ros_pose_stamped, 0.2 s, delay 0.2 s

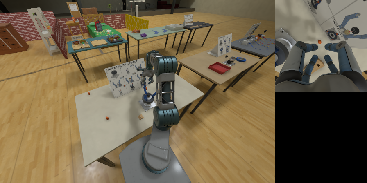R 624 -241 129, 12 -3 -99, 27 -96 6, 37, tips 0 -27 158, 29 0 158, 0 29 158, -29 0 158. Base. Head -24 47. Camera 14 131 722, 63 -28 -73, -40 -92 0
pose: {position: {x: 0.6240, y: -0.2409, z: 0.1295}, orientation: {x: 0.988, y: 0.139, z: 0.055, w: 0.024}}
gripper: {position: 0.0367}
thumb: {thumb_x: 0.0000, thumb_y: -0.0271, thumb_z: 0.1577}
index: {index_x: 0.0289, index_y: 0.0000, index_z: 0.1578}
middle: {middle_x: 0.0000, middle_y: 0.0286, middle_z: 0.1577}
ring: {ring_x: -0.0290, ring_y: 0.0000, ring_z: 0.1580}
base: {forward: 0.0000, left: 0.0000, turn_left: 0.000}
head: {pan: -0.412, tilt: 0.812}

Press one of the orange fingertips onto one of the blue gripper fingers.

pose: {position: {x: 0.6306, y: -0.2439, z: 0.0773}, orientation: {x: 0.990, y: 0.139, z: 0.002, w: 0.001}}
gripper: {position: 0.0311}
thumb: {thumb_x: 0.0000, thumb_y: -0.0250, thumb_z: 0.1578}
index: {index_x: 0.0258, index_y: 0.0000, index_z: 0.1577}
middle: {middle_x: 0.0000, middle_y: 0.0256, middle_z: 0.1577}
ring: {ring_x: -0.0253, ring_y: 0.0000, ring_z: 0.1578}
base: {forward: 0.0001, left: 0.0000, turn_left: 0.000}
